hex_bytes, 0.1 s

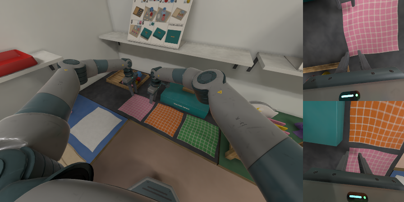R 7 582 583, -12 99 7, -50 0 -87, 37. L -151 580 676, 12 99 -7, -51 0 -86, 35. Base. Head 18 45. Camera 1375, 0 71 70, 100 0 0

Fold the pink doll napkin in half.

80B8018297F27EC81EB607F97FF82C800800800B9C800800800800800
